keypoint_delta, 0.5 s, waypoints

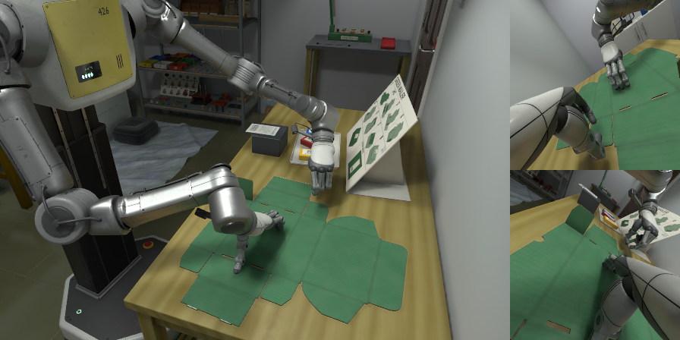R -4 649 640, 2 100 -1, 55 0 84, 104, tips 6 -40 114, 25 143 112, 7 143 112, -12 143 108. L 173 597 819, -3 98 -20, 9 21 97, 8, tips 17 -33 122, 18 -68 123, 7 -47 80, -11 -44 72. Base. Camera 1403, 0 54 84, 100 0 0

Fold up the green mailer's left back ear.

R501516500492498501494501500t500504503i500500500m497491506r500500500 L522528499502499494503501503t500501501i500500500m500500500r500500500 B500500500
